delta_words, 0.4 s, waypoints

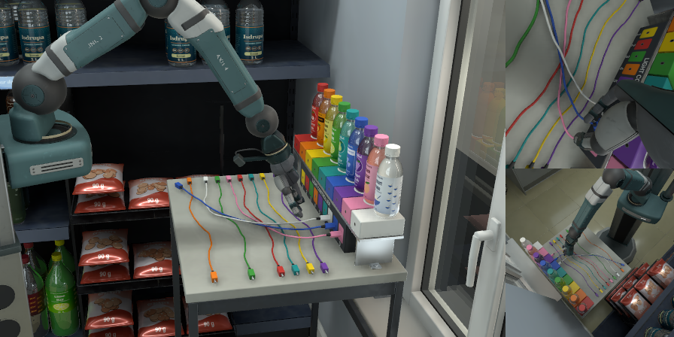R 116 670 1318, 33 74 -59, 29 51 81, 10, tips 15 29 124, 15 64 125, 6 44 71. Base. Camera 752, 1 39 92, 100 -1 0

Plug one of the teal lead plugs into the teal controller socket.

R left 4 up 1 near 48 tipaway 10 cw 23 tipright 5 open 1t500500500i501500500m500500503 B500500500
